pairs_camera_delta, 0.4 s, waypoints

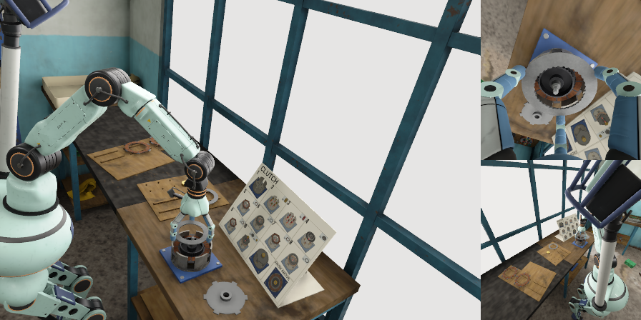R -161 235 1215, -16 86 48, 80 -17 57, 114, tips 0 -67 147, 56 32 147, -56 32 147. Base. Camera 922, 15 -87 -48

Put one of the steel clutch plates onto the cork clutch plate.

position x=+4 y=+24 z=-2 rotation rx=-0.3 ry=+0.4 rz=+0.1 grip=-15 thumb thumb_x=+0 thumb_y=+8 thumb_z=+1 index index_x=-13 index_y=-7 index_z=+1 middle middle_x=+13 middle_y=-7 middle_z=+1 | base forward=+0 left=+0 turn_left=+0.0
